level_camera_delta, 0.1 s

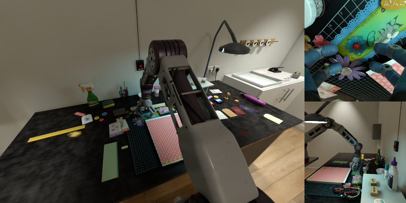R -55 568 636, -5 99 -16, 94 0 -34, 57, tips 18 -35 133, 18 37 133, -18 33 133, -18 -33 132. Camera 1337, 0 56 83, 100 0 0

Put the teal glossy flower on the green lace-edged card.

R501469498508498504509t500494511i500504510m500507510r500494510
